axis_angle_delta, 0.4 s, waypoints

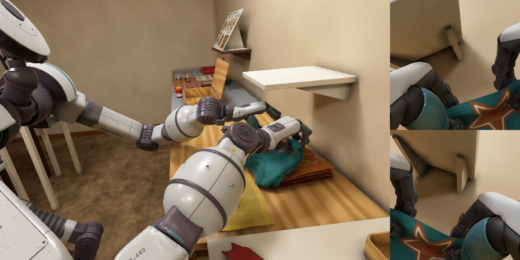R 953 -61 136, 58 33 -74, 76 11 64, 5, tips 23 47 153, 30 71 154, 5 73 153. L 938 53 137, 65 -17 -74, -76 -10 -65, 5, tips 22 -47 153, 30 -71 154, 6 -74 153. Base. Camera 609 -686 493, 5 92 -40, 99 -9 -7

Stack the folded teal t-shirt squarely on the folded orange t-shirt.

right position: 2.5 0.4 -1.6; rotation: -0.12 0.99 -0.04 4.4; gripper: 0.0; thumb: 0.0 1.0 -0.3; index: -0.1 -0.7 -0.2; middle: 0.0 -0.2 -0.1
left position: 2.5 0.4 -1.7; rotation: -0.22 0.98 0.00 4.4; gripper: 0.0; thumb: 0.0 -0.9 -0.3; index: 0.0 0.7 -0.3; middle: 0.0 0.2 -0.1
base: 0.0 0.0 0.0
